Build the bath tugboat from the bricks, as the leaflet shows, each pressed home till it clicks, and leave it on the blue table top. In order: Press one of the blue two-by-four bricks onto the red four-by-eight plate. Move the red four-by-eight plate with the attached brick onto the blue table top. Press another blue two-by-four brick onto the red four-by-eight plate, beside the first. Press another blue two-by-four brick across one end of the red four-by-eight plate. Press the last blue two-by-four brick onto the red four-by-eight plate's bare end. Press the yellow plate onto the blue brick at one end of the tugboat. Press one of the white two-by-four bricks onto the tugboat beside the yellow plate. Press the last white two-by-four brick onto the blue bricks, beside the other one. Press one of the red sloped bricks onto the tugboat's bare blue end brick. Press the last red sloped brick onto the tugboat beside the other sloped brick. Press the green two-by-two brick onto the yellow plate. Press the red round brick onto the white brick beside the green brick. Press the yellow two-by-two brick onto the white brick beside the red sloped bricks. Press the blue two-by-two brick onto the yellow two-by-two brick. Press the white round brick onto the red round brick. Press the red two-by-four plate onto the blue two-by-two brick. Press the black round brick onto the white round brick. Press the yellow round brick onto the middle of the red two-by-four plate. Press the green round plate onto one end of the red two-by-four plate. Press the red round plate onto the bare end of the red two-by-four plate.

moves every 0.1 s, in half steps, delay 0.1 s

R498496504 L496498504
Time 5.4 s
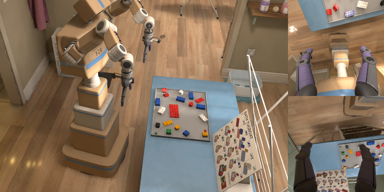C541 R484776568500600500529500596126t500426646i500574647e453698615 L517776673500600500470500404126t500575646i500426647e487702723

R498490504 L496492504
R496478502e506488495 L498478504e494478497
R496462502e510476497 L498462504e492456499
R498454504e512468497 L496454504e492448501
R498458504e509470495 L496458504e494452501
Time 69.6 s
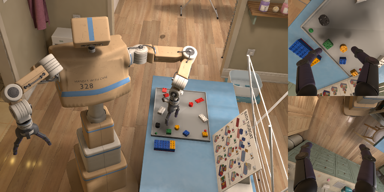C541 R380766465500600500593500537126t500426646i500574647e399691516 L554834583501600499563500578079t500551647i500456647e573741627

L474508602502484502500t500498500i500501500
L469510600502484502500t500495500i500508500
L465514597500486500500t500498500i500499500
L464518589500488500500e465492577
L466524574500488502500
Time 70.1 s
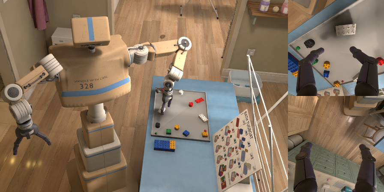C541 R380766465500600500593500537126t500426646i500574647e399691516 L547838609501600500551500586073t500546646i500457647e566739651

L474524551500492502500
L484522532500496500500
L492516517500498500500
L495508507
hold
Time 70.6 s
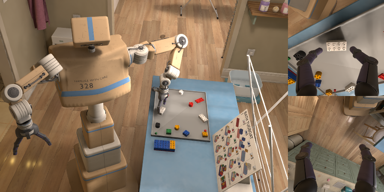C541 R380766465500600500593500537126t500426646i500574647e399691516 L543844617500600500548500588075t500546646i500455647e563739655

hold
hold
L500504502
L502510502e510496483
L500520500
L498524500
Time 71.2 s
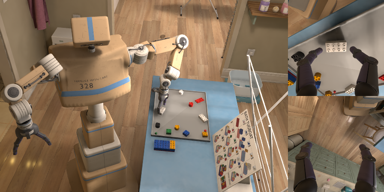C541 R380766465500600500593500537126t500426646i500574647e399691516 L543847617500600500548500588075t500546646i500455647e565738652

L498520500
L498512502
L498504502
hold
hold
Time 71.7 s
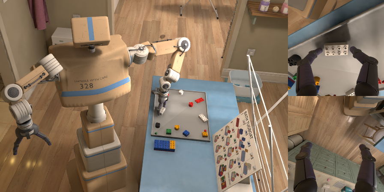C541 R380766465500600500593500537126t500426646i500574647e399691516 L544850617500600500548500588075t500546646i500455647e566740650

Lt500495500i500505500
Lt500490500
Li500505500
Lt500495500i500505500
Lt500498500i500505500
Lt500494499i500509499
Lt500481495i500526494
Lt500469490i500541486
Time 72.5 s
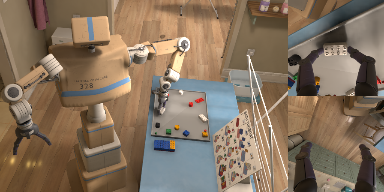C541 R380766465500600500593500537126t500426646i500574647e399691516 L544850617500600500548500588058t500536646i500461646e566740650

Lt500471491i500540487
L496488500t500474493i500537489
L498476496500498500500t500479495i500532492
L497464476500496500500t500481496i500528494
L499458454500494500500t500483497i500526495
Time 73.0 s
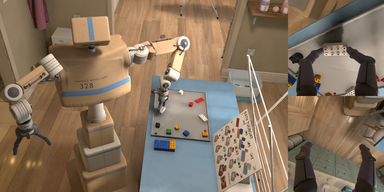C541 R380766465500600500593500537126t500426646i500574647e399691516 L543846615500600500546500589057t500535646i500461646e566739651

L501460423500490500500t500484497i500524495
L505466401502486500500t500484497i500523496
L503474389502484498500t500485497i500522496
L503480385500482498500
L503486383500482500500
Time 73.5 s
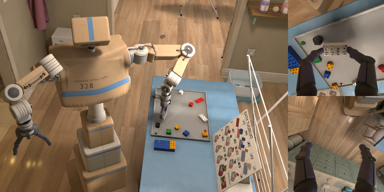C541 R380766465500600500593500537126t500426646i500574647e399691516 L545838589500600500535500594058t500536646i500461646e573743627

L503488385500484500500
L501490385500484498500
L501494383500482498500t500482496i500527494
L501500387500484500500t500471491i500541486
L503504391498484500500t500466488i500548481
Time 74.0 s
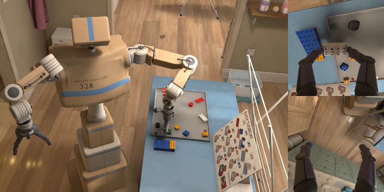C541 R380766465500600500593500537126t500426646i500574647e399691516 L546837558500600501520499598057t500535646i500461646e571746598

L502508409498486498500t500466488i500549481
L501512423498490498500
L500516452498494498500i500549480e478506452
L499514476
L501508492498498498500
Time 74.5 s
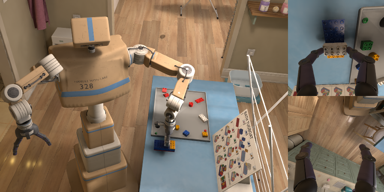C541 R380766465500600500593500537126t500426646i500574647e399691516 L546841541500600500512500599056t500534645i500461646e566747584

hold
hold
hold
L499496506498500502500
L499496510
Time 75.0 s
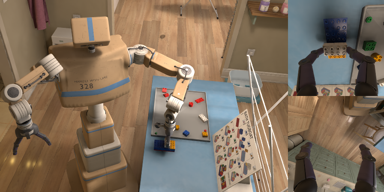C541 R380766465500600500593500537126t500426646i500574647e399691516 L546842541500600500511500599056t500534645i500461646e566748584

L499502510
L498506504
L500510502
L500512500
L500508502
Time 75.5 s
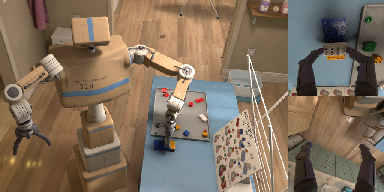C541 R380766465500600500593500537126t500426646i500574647e399691516 L547844542499600499511501599056t500534645i500461646e566749585

hold
L498500502
L498502502
L498506502
L498512502
L498518502
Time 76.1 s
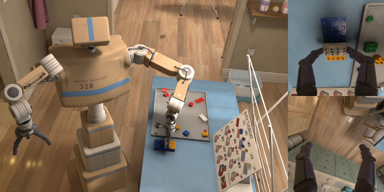C541 R380766465500600500593500537126t500426646i500574647e399691516 L547845542500600499511501599056t500534645i500461646e566750585

L498520502
L498518502
hold
hold
L498518504
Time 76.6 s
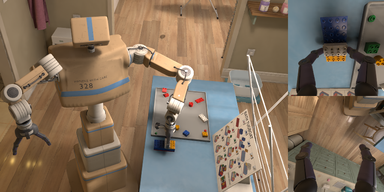C541 R380766465500600500593500537126t500426646i500574647e399691516 L547846541500600499511501599056t500535645i500462645e566750585

L498520504
L498520504
Li500547482
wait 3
L498506504t500482496i500526495
L498494504t500499500i500501501
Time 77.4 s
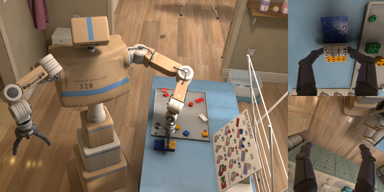C541 R380766465500600500593500537126t500426646i500574647e399691516 L547847541500600499511501599056t500536645i500463645e565751585

L498492504t500502500i500499500
L498490504t500504500i500497500
L498484504t500506500i500496500
L498476504t500506500i500496500
L505466509500498500500t500504501i500498501
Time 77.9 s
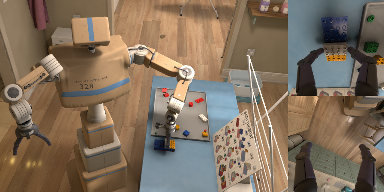C541 R380766465500600500593500537126t500426646i500574647e399691516 L547844542499600499511501599067t500541645i500458646e566749586

L516460518500496500500t500501501
L536464534500490500500
L554470552500484500500t500499500
L570478566502482500500
L577484572502480500500
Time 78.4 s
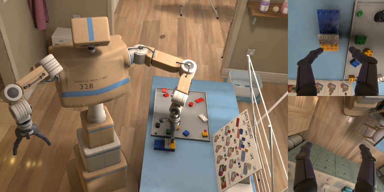C541 R380766465500600500593500537126t500426646i500574647e399691516 L556836550500600499503501600070t500543646i500457647e572744600

L579490571500480500500
L579492573500480500500e510486567
L579494575502478500500
L579496575502478500500
L579500575500478498500
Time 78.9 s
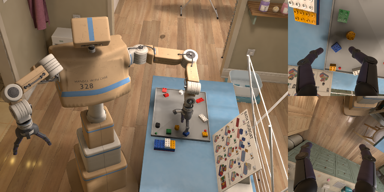C541 R380766465500600500593500537126t500426646i500574647e399691516 L578835569499600500484500599070t500543646i500457647e574742619

L579502573500480498500
L577504574502480498500
L577508574502480498500
L577512572502478498500
L572516568500480498500
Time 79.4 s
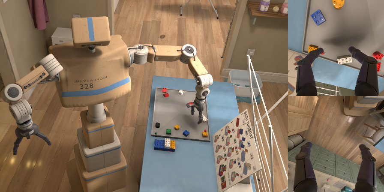C541 R380766465500600500593500537126t500426646i500574647e399691516 L600837589499600500465500594070t500543646i500457647e573742628

L559520556500484498500
L545522545500488498500
L527520525502492498500
L512516513
hold
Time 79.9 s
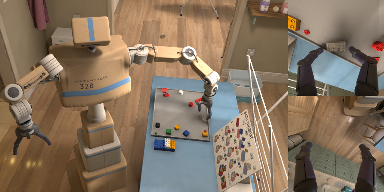C541 R380766465500600500593500537126t500426646i500574647e399691516 L613843600500600500454500589070t500543646i500457647e573745625

hold
hold
hold
hold
L496498500
L496498498
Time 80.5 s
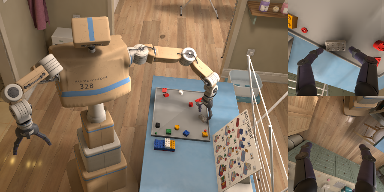C541 R380766465500600500593500537126t500426646i500574647e399691516 L613844600500600500454500589070t500543646i500457647e573745625

hold
hold
hold
L496502500
L498508500
L498518502
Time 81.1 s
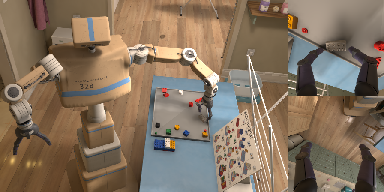C541 R380766465500600500593500537126t500426646i500574647e399691516 L613844600500600500454500589070t500543646i500457647e573745624

L498524502
L496520500
L496510500498500500500
L496504502
hold
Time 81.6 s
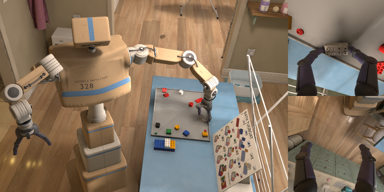C541 R380766465500600500593500537126t500426646i500574647e399691516 L613850600500600500454500589070t500543646i500457647e573748622

hold
Lt500495500i500505500
hold
Lt500495500i500505500
Lt500499500i500501500
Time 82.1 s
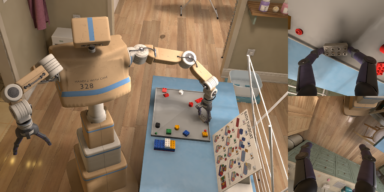C541 R380766465500600500593500537126t500426646i500574647e399691516 L613850600500600500454500589062t500539646i500461647e573748622

Lt500488498i500518497
Lt500475494i500536490
L496494500t500467489i500546482
L496486500t500472492i500540486
L494476499t500475493i500536489
L483464490500504500500t500479495i500530492
L465456476500508500500t500482497i500527494
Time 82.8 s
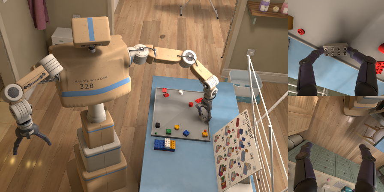C541 R380766465500600500593500537126t500426646i500574647e399691516 L613847599500600500454500589057t500536646i500463646e573746624

L443458460500512500500t500484497i500524495
L425462444500516500500t500485498i500522496
L416468437500518500500t500485498i500521496e504486496
L412474434500518502500t500486498e504488481
L410478432500520502500
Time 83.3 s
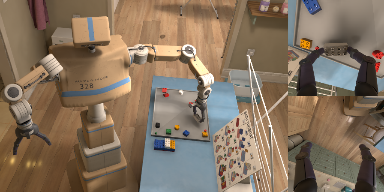C541 R380766465500600500593500537126t500426646i500574647e399691516 L596838586501600500467501594058t500537646i500463646e573741627

L410482434500520502500i500520496
L408484432500520502500
L408488432500520502500
L409490430500520500500
L410492432500520502500
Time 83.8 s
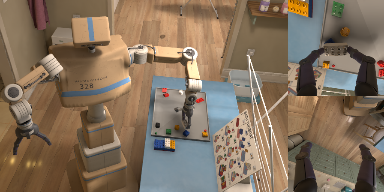C541 R380766465500600500593500537126t500426646i500574647e399691516 L573834568500600500484500599058t500537646i500463646e574742614

L410494432500520502500
L410498434500520502500t500482496i500525494e483502407
L410500436500520500500t500472492i500540487e477496402
L414504437498518500500t500465488i500548480e471498405
L427508446498516500500i500549480e468506417
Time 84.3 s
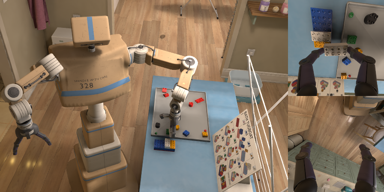C541 R380766465500600500593500537126t500426646i500574647e400691516 L549835550500600500503500600057t500536646i500463646e569743591

L443510458500512500500
L463512474500508500500
L480512486
L492506497498502502500
L496500500
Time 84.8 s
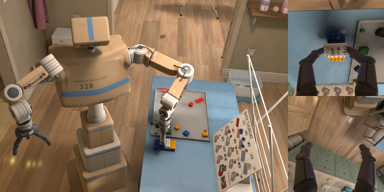C541 R380766465500600500593500537126t500426646i500574647e400690516 L538838541500600501510499599056t500536646i500463646e564745581

hold
hold
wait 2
L500496504
hold
hold
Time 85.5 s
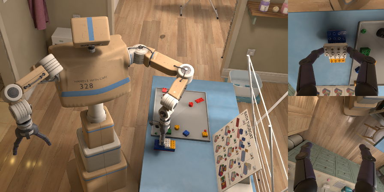C541 R380766465500600500593500537126t500426646i500574647e399690516 L538838542499600500511500599056t500536646i500463646e565745582

L500498502
hold
L498498502
L496500504500500498500
L497506508500502498500
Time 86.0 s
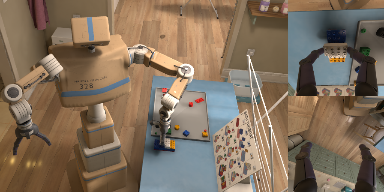C541 R380766465500600500593500537126t500426646i500574647e399690516 L539838542500600500511500599056t500536646i500463646e565745582

L499514508500502498500
L500524504
L500524502
L500516502
L500510502
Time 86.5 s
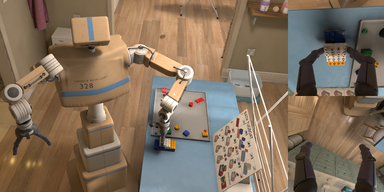C541 R380766465500600500593500537126t500426646i500574647e399690516 L539844542501600500512500599056t500536646i500463646e564748581

L500506502
L498506502
L498510502
L498514502
L498520502
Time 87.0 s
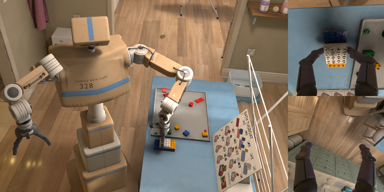C541 R380766465500600500593500537126t500426646i500574647e399690516 L539845543501600500512500599056t500536645i500463646e564749581

L498522502
hold
hold
L498506504t500473493i500538488
L498498504t500491498i500514498
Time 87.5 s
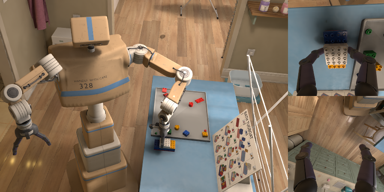C541 R380766465500600500593500537126t500426646i500574647e399691516 L539846542501600500512500599056t500536645i500463646e564750581

L498496504t500501500i500499500
L498494502t500503500i500497500
L498486504t500504500i500496500
L498478502t500505500i500495500
L498466502i500496501
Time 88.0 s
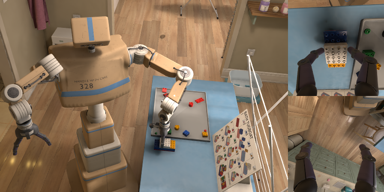C541 R380766465500600500593500537126t500426646i500574647e399690516 L539844543501600500512500599066t500541645i500459646e564749582

L498458502t500502501i500498501
L498458502
L498468502
L498480502
hold
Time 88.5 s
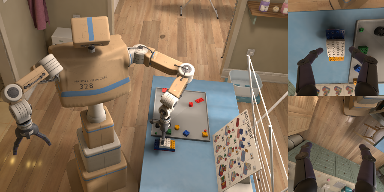C541 R380766465500600500593500537126t500426646i500574647e399690516 L539836543501600500512500599070t500543646i500457647e565744583

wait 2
Lt500502500i500499500
Lt500509502i500491502
Lt500519502i500480502
Lt500524501i500474500
Lt500519499i500478498
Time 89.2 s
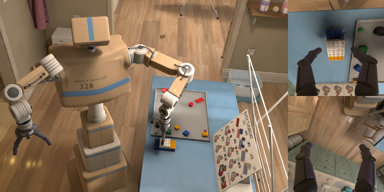C541 R380766465500600500593500537126t500426646i500574647e399690516 L539836543501600500512500599097t500557648i500443649e565744583

Lt500512498
Lt500507498
hold
Lt500501499
L498494504t500488500i500511500e500488496
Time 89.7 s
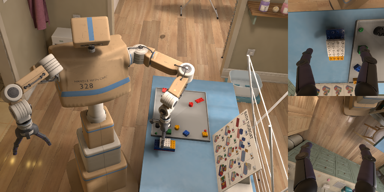C541 R380766465500600500593500537126t500426646i500574647e399690516 L539836543501600500512500599126t500575646i500426647e565744583

L501488510500502500500t500487500e502482500
L507482525500506500500t500488500i500511500e507480511
L513482547500512500500t500493499i500510499e518476536
L520484568500516500500t500494500i500510500e525486558
L524486588500520500500t500495500i500510500e530494581
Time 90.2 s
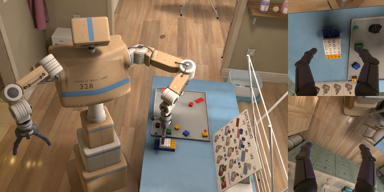C541 R380766465500600500593500537126t500426646i500574647e399690516 L541833549501600499518501598100t500559646i500442647e569739590

L528490601500524500500t500494500i500511500e527496596
L526494604500526500500t500493500i500511498
L524496606502528500500t500492500i500511494
L523498608502528500500t500492500i500512488
L521500608502526500500t500493498i500512486
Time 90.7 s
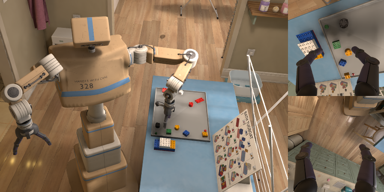C541 R380766465500600500593500537126t500426646i500574647e399691516 L549831576501600499540501592073t500549646i500459643e574739620

L517500611502526500500t500493494i500511489
L515502611502526500500t500493491i500509494
L513504609502526500500t500490488i500502498
L513506611502528500500t500489489i500503499
L508508608500528500500t500491493i500502500
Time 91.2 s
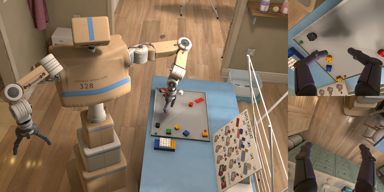C541 R380766465500600500593500537126t500426646i500574647e399691516 L554833605500600499561500579046t500535635i500473630e563740655

L507510610500528500500t500494497e416492606
L505510610502526500500t500499502i500503499e412496593
L501514611502526500500t500498502i500513495
L499518609500528498500t500500499i500500501
L497522609500528498500t500497498i500497501
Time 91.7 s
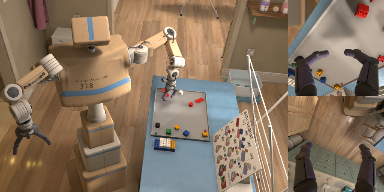C541 R380766465500600500593500537126t500426646i500574647e399691516 L556837634499600500578501562031t500528632i500480628e540737679

L496524605500526498500e439478531
L494528589502522500500i500497501e475466511
L496530571502518498500e500470498
L496530551500512498500e507482495
L495524529500506498500e509496495
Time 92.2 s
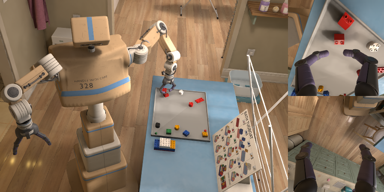C541 R380766465500600500593500537126t500426646i500574647e399691516 L555845657500600500589500546034t500526630i500475631e533731682

L495514513e509504495
hold
L498498500500500500500
hold
hold
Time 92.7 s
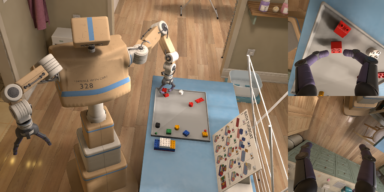C541 R380766465500600500593500537126t500426646i500574647e399691516 L555848660500600500590500544034t500526630i500475631e534731682

hold
hold
L496498498
hold
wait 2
L498508500
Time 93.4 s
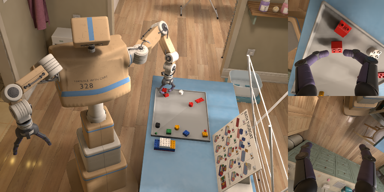C541 R380766465500600500593500537126t500426646i500574647e399691516 L555848659500600500590500544034t500526630i500475631e534731682

L500520502
L500520502
L498514502
hold
L498500500
